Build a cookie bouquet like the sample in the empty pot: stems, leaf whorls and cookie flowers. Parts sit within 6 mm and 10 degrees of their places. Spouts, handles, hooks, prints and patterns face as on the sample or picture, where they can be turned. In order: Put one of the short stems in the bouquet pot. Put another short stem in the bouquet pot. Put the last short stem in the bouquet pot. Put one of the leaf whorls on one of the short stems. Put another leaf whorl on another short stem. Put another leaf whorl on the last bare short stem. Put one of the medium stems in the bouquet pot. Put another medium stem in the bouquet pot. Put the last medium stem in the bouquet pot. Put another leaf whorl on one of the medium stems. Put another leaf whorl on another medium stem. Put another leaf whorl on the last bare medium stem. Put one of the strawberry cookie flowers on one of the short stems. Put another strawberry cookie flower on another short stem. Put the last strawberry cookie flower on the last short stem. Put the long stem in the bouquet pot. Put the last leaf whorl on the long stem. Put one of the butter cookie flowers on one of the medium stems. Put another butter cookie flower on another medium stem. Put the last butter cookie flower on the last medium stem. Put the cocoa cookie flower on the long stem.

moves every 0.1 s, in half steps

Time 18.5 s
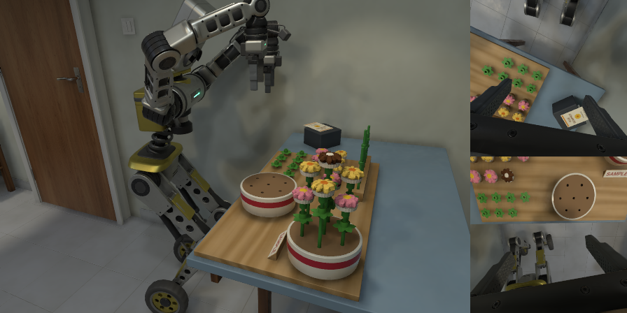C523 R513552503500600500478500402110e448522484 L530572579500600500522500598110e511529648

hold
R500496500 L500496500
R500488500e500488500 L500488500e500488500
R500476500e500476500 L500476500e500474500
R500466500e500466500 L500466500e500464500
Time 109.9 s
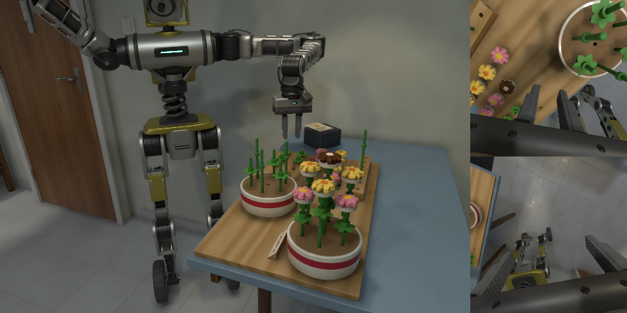C523 R390507472500600500402500481110e347477524 L539594500500600500400500492027e567532566

L525552584
L528552584
L526554583
L526554583
L526554583
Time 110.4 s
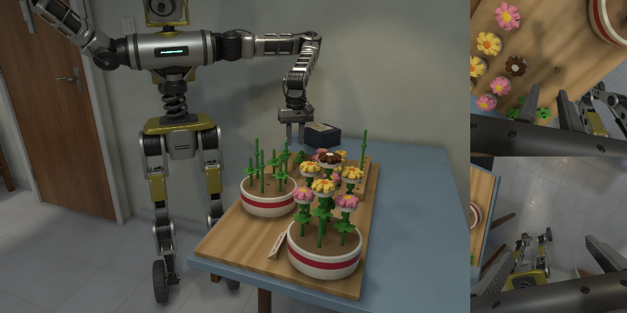C523 R390507472500600500402500481110e347477524 L546609523500600500400500492027e568532589

L525556582
L524556579
L523556573
L519550561e492494533
L514536541
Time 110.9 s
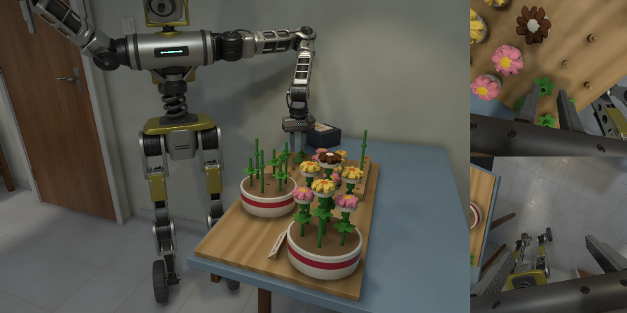C523 R390507472500600500402500481110e347477524 L552625544500600500400500492027e565529602

L508522520
hold
L500502500
hold
L500500500
L500504500
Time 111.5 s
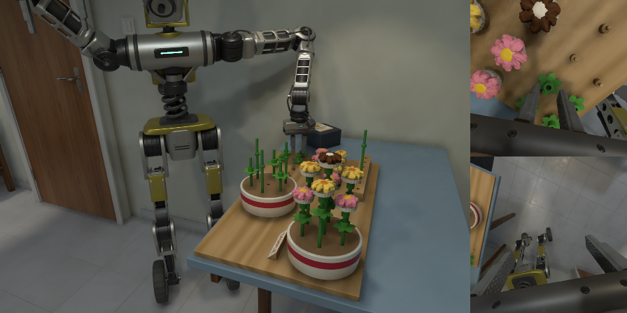C523 R390507472500600500402500481110e347477524 L553628547500600500400500492027e565529603

L500516500
L501526498
L499528497
L500524500
L499512502
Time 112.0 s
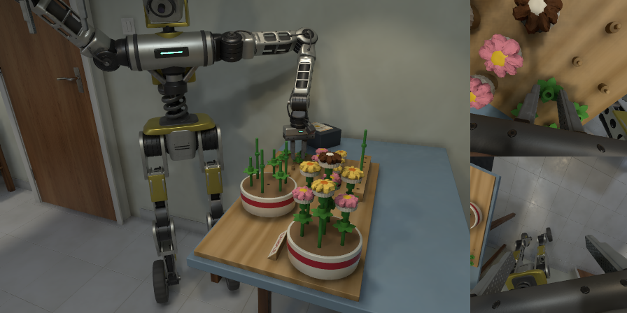C523 R390507472500600500402500481110e347477524 L553634547500600500400500492027e566530599

hold
hold
hold
L500500500500500500483
hold
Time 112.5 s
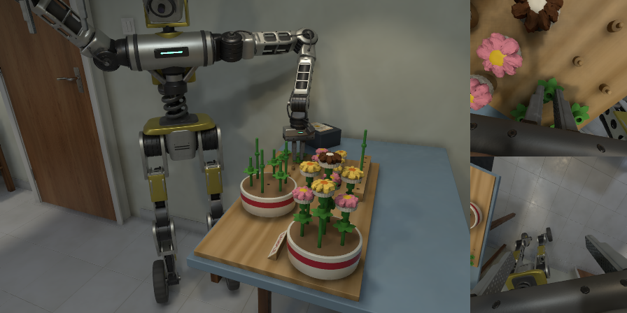C523 R390507472500600500402500481110e347477524 L553634547500600500400500492016e566530599

hold
hold
L501494498500500500494
L501480498
L495464489
L481450463
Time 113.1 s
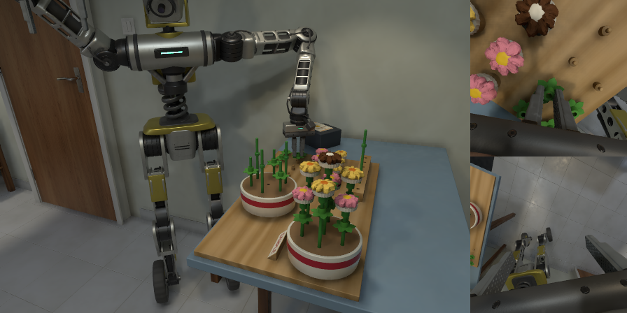C523 R390507472500600500402500481110e347477524 L552628545500600500400500491016e566529601

L470440441
L463436427
L460438423
L460440420
L460440420e509508429
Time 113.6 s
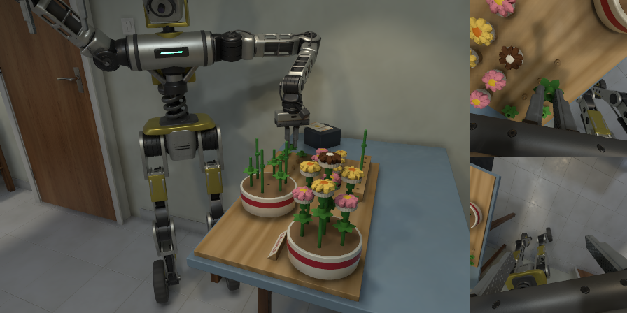C523 R390507472500600500402500481110e347477524 L542611524500600500400500492015e568533589

L460440420e505502421
L460440420500500500495e500498418
L460442420500500500504e495496417
L461442418
L461444418
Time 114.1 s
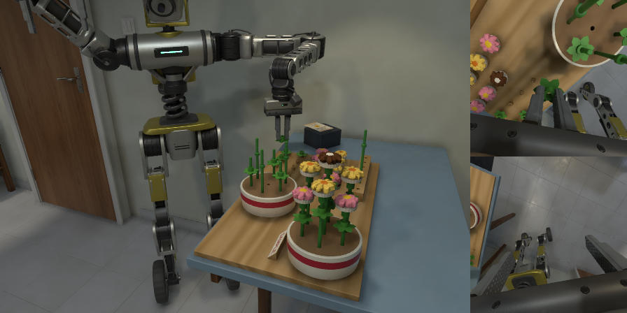C523 R390507472500600500402500481110e347477524 L531594501500600500400500492015e567532566

L458444419
L458444419
L459444417
L458444416
L458448419
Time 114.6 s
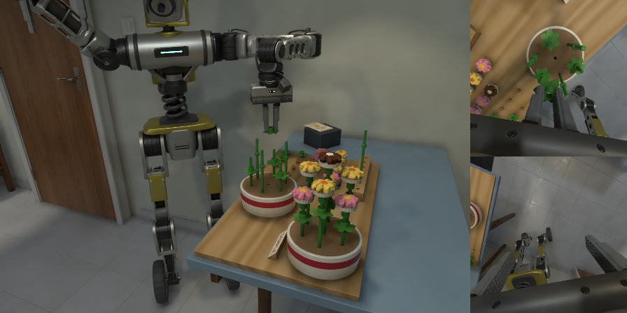C523 R390507472500600500402500481110e347477524 L519578478500600501400500492015e558528542

L460452420
L465460431
L476476450
L486492471
L496498488
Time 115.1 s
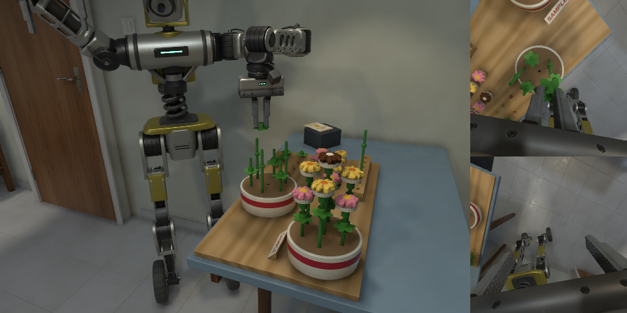C523 R390507472500600500402500481110e347477524 L512571464500600501400500492015e546524528

hold
hold
L501512496
L501526491
L499544490
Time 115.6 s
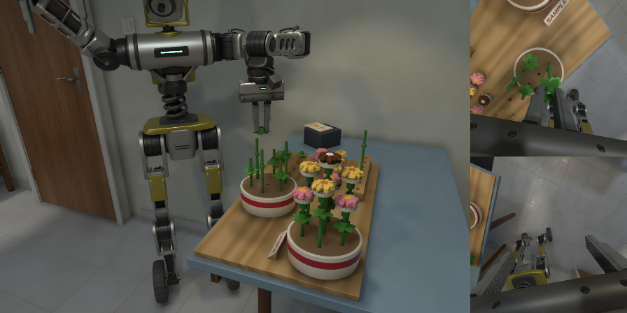C523 R390507472500600500402500481110e347477524 L512575463500600500400500492015e545525527

L501556491e496516495
L502550494
L499534497
L497524501
L499518502
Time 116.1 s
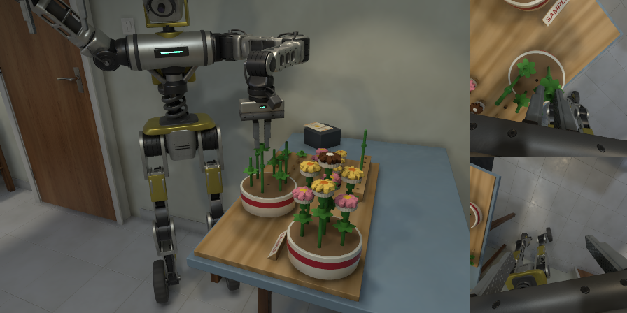C523 R390507472500600500402500481110e347477524 L512586462500600500400500492015e545529526

L500522500
L500528500
L500536500
L500540500
L500536500
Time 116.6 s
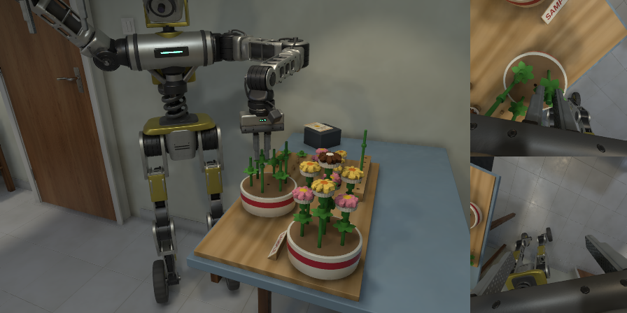C523 R390507472500600500402500481110e347477524 L512595462500600500400500492015e544533526

L500526500
L500516500
hold
hold
hold
L500500500
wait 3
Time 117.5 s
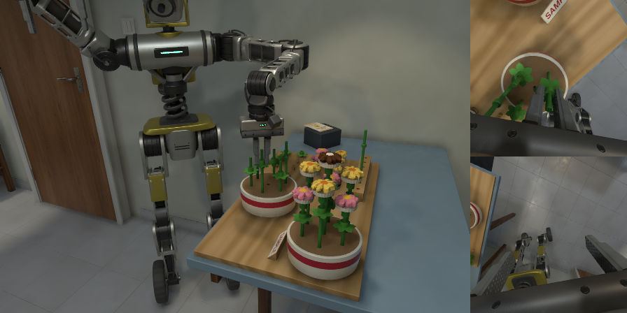C523 R390507472500600500402500481110e347477524 L512597462500600500400500492015e544535526

L500500500500500500513
hold
hold
hold
L500496500
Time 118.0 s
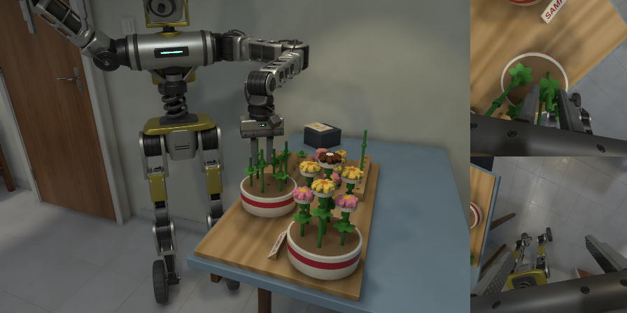C523 R390507472500600500402500481110e347477524 L512597462500600500400500492028e544535526

L500484500
L502464501
L502436501
L502420504
L505426518
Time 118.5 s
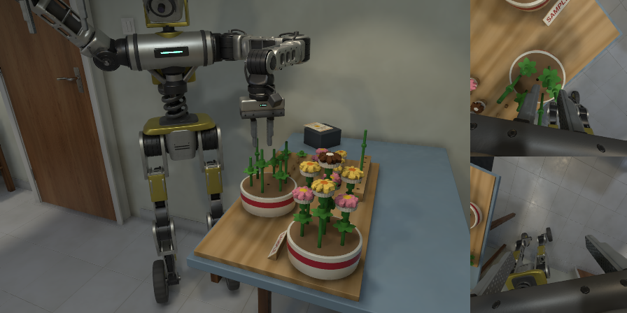C523 R390507472500600500402500481110e347477524 L512582463500600500400500492028e545529527

L510450538
L520484567
L526510587
L527528596
L527538593
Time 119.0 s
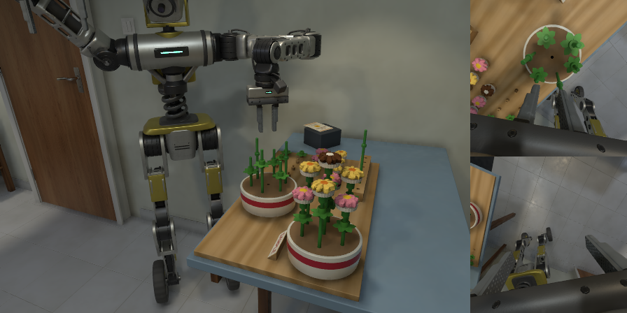C523 R390507472500600500402500481110e347477524 L519582484500600500400500492028e557528542

L525544592
L526546590
L525548589
L525550589
L526550587
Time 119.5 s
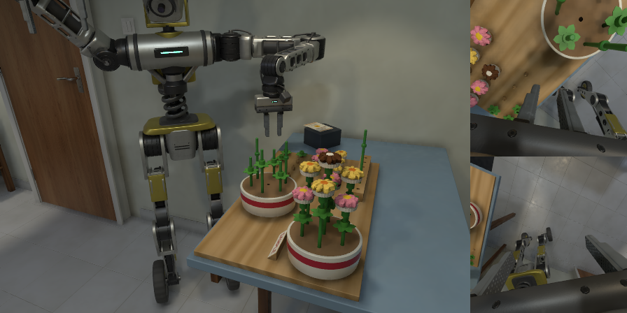C523 R390507472500600500402500481110e347477524 L526595509500600500400500492028e567533565

L525552584
L525554584
L525554584
L523556583
L523556583
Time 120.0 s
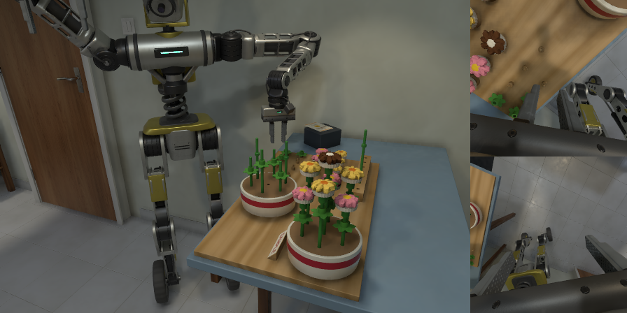C523 R390507472500600500402500481110e347477524 L532610532500600500400500492028e568533589

L525558582
L521558579
Re499500502 L520558574e487488552
L518550563
L512538539
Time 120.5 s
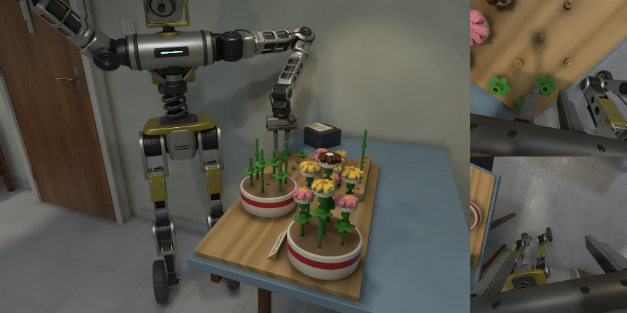C523 R390507472500600500402500481110e347477524 L538625552500600500400500492028e565529604

L507524522
hold
L502502501
L500500500
hold
L500504500
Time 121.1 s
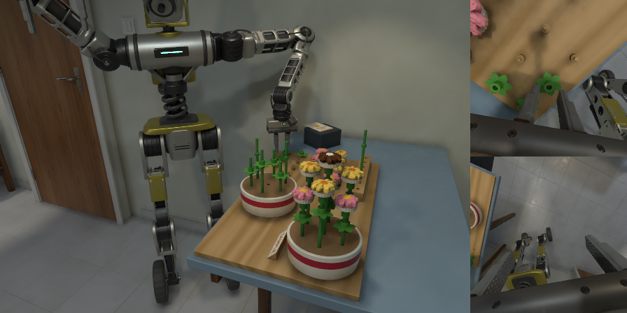C523 R390507472500600500402500481110e347477524 L539628554500600500400500492028e564528605

L499516497
L499526497
L500528500
L500524500
hold
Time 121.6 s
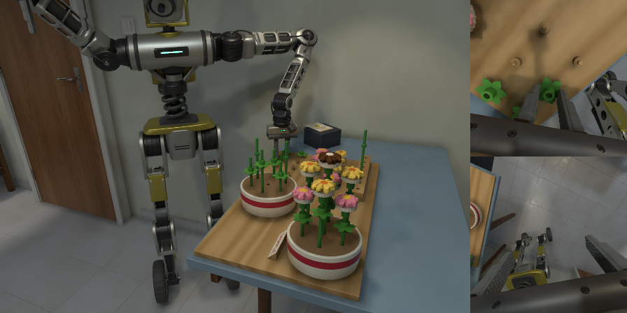C523 R390507472500600500402500481110e347477524 L539634554500600500400500492028e566530600

hold
hold
L500500500500500500483
hold
hold
hold
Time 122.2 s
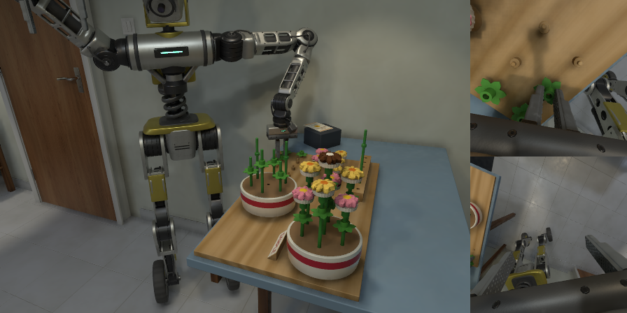C523 R390507472500600500402500481110e347477524 L538634554500600500400500492016e566531600

L500494500
L500482500500500500494
L497466491
L487448469
L477434448
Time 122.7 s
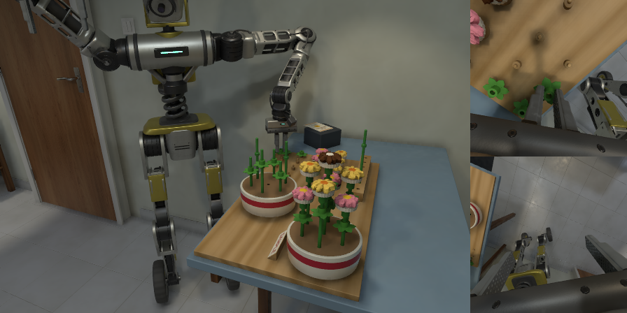C523 R390507472500600500402500481110e347477524 L537624549500600500400500492016e565529602

L471430435
L470430429
L470432427
L470434427
L470434427
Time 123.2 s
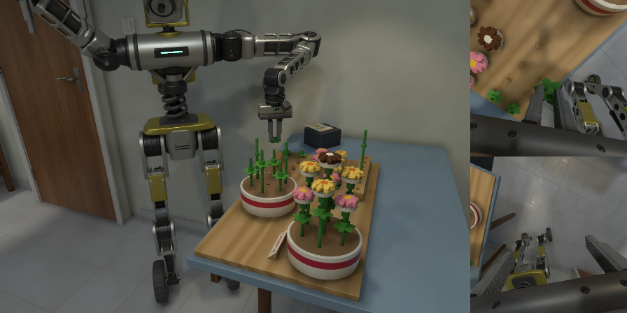C523 R390507472500600500402500481110e347477524 L528605529500600500400500492016e568532589

L468434426
L468434426
L468436426e495488415
L468436426e490480414
L468436426
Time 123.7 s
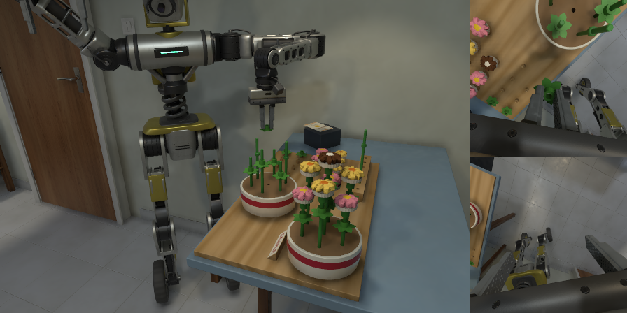C523 R390507472500600500402500481110e347477524 L519587508500600500400500492016e567531565

L467438424
L468440423
L470444427
L473454436
L480474455
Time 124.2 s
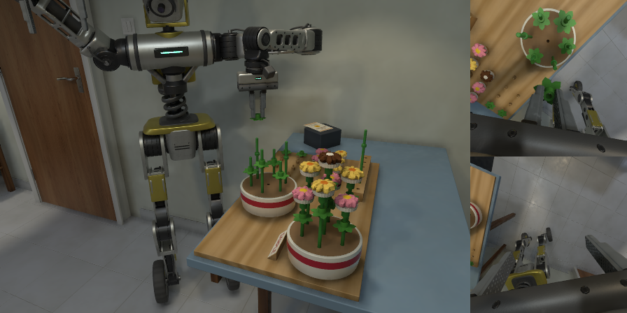C523 R389507472500600500402500481110e347477524 L511572489500600501400500492016e559526544

L489490473
L498498489
hold
L500500500
hold
L498504499
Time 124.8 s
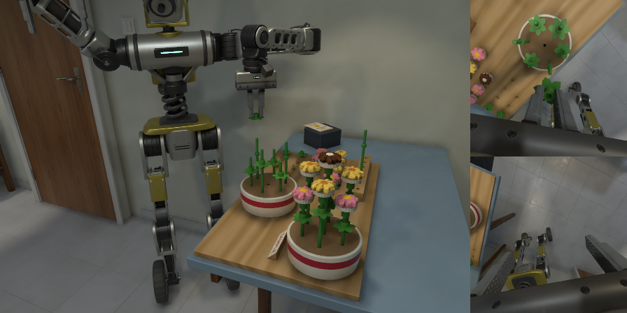C523 R390507472500600500402500481110e347477524 L510571487500600500400500492016e557525541

L499514494
L502530489
L501550488
L501556491
L501544496
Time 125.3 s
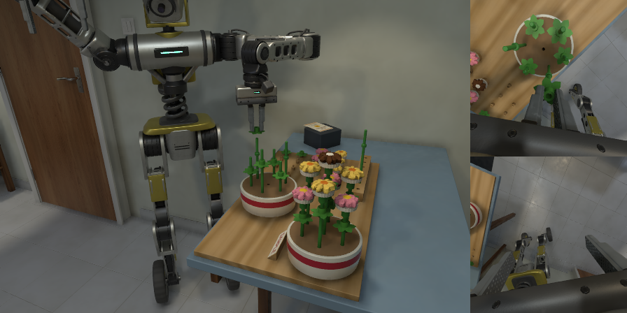C523 R390507472500600500402500481110e347477524 L510582484500600501400500492016e556529540

L501530498
L500520500
L500518500
L500522500e502500501
L500530500
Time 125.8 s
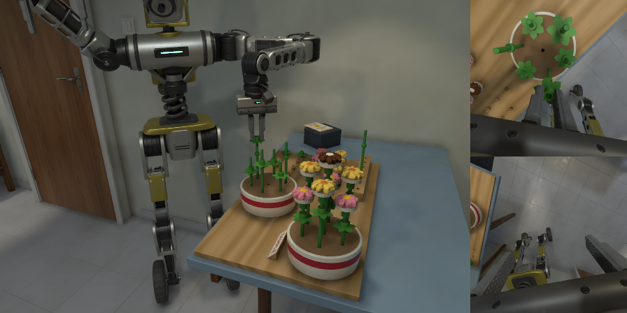C523 R390507472500600500402500481110e347477524 L510589484500600500400500492016e556531540

L500538500
L500540500
L500534500
L500524500
L500512500
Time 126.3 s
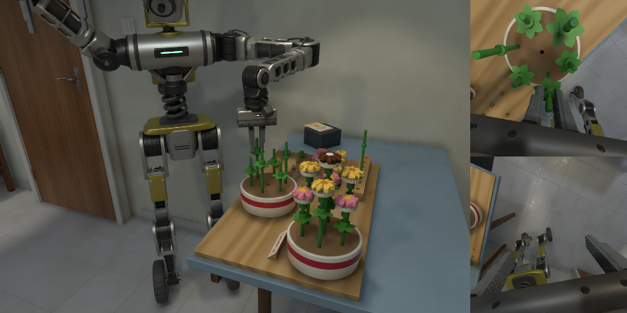C523 R390507472500600500402500481110e347477524 L510597484500600500400500492016e556534540

hold
hold
L500502500500500500512
hold
hold
hold
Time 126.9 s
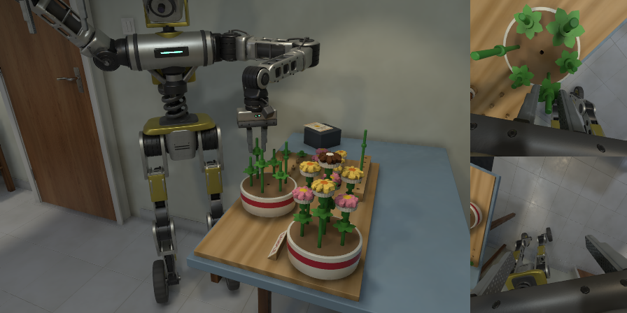C523 R390507472500600500402500481110e347477524 L510597484500600500400500492028e556535540

L500494500
L500480500
L500460500
L500436500
L504432508
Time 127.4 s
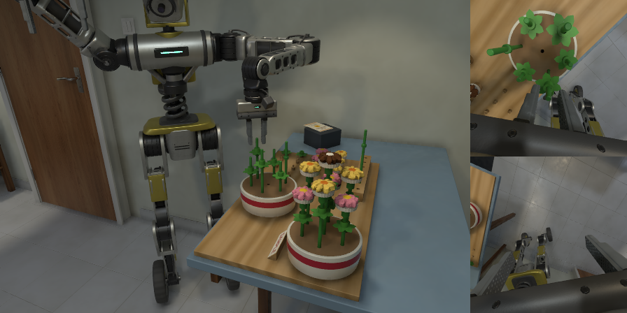C523 R390507472500600500402500481110e347477524 L510589484500600500400500492028e556531540

L514454522
L526486540
L541516561
L550536577
L551542582
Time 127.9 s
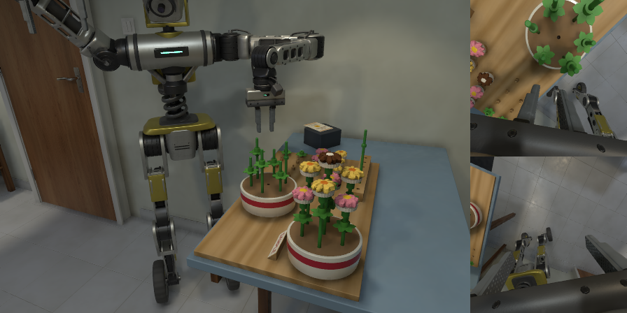C523 R390507472500600500402500481110e347477524 L519587497500600500400500491028e563531554

L552544581
L553546582
L553546582
L552546581
L550548580
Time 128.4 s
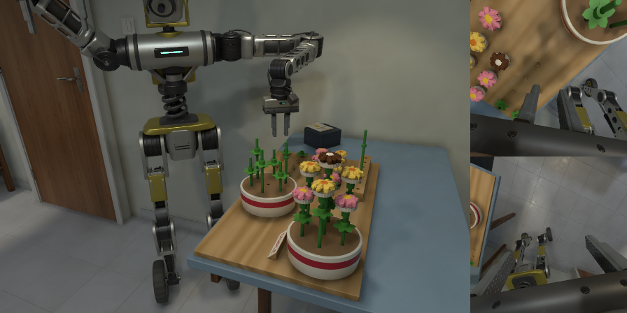C523 R390507472500600500402500481110e347477524 L534599520500600500400500492028e568533582

L550548580
L552548581
L553548579
L551550578e479486575
L551552578e476488564
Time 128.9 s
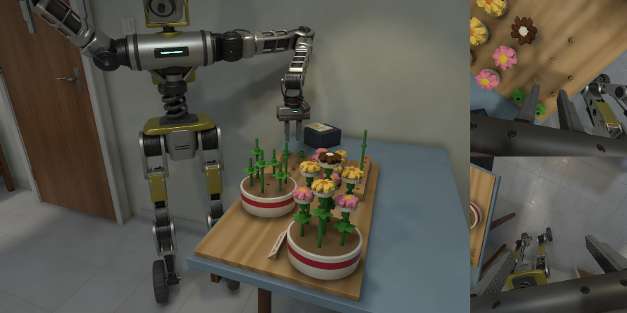C523 R390507472500600500402500481110e347477524 L548613543500600500400500492028e564528606

L550552577e477486552
L546550572
L539546560
L525536541
L514522522
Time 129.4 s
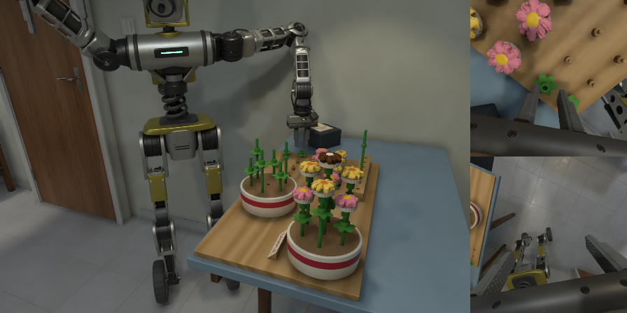C523 R390507472500600500402500481110e347477524 L559626560500600500400500492028e560525615

L506510509
hold
hold
hold
hold
L501512498
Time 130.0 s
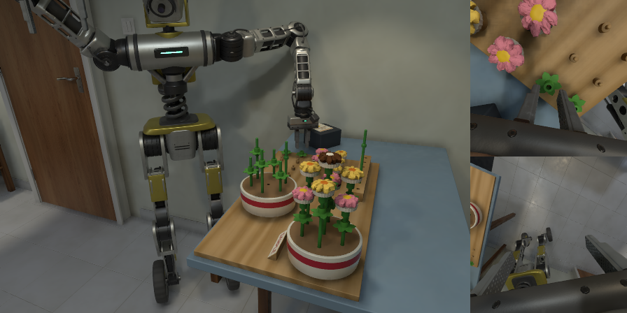C523 R390507472500600500402500481110e347477524 L560628561500600500400500492028e560525615

L499524497
L499528497
L500526500
L500516500
hold
